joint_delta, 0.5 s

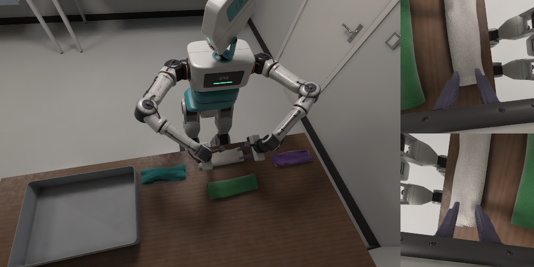R joints 101 32 -114 87 122 -73 -44, 444 -115 884, -27 24 -93, 96 1 -27, 37. L joints 102 26 -116 86 125 -69 -40, 442 76 883, -26 -24 -93, -96 -1 27, 36. Torso joints 346. Base. Camera 852 -302 1888, -49 15 -86, 19 98 6

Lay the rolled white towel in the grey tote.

R584549494675407567627503 L595541487671406567629504
